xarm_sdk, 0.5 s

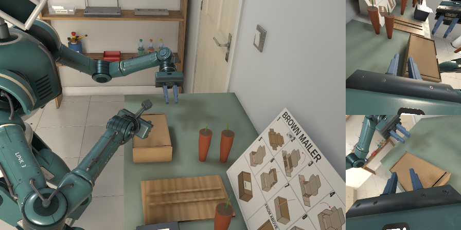R 429 -52 994, 35 82 -46, 81 -51 -28, 33. L 549 96 982, 2 -86 -52, -100 -2 0, 24. Base. Camera 381 -936 1609, 14 82 -55, 99 -14 5
right.set_servo_cartesian([429.0, -52.5, 993.7, -148.3, -57.3, 30.7])
right.set_gripper_position(256)
left.set_servo_cartesian([549.3, 95.7, 981.6, -179.7, -58.8, -88.9])
left.set_gripper_position(188)
base.move(0.0, 0.0, 0.0)

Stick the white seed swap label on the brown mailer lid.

right.set_servo_cartesian([436.4, -149.3, 995.2, -111.6, -47.7, -18.1])
left.set_servo_cartesian([500.1, 27.1, 985.7, -179.4, -26.2, -91.1])
base.move(0.0, -0.1, 0.0)
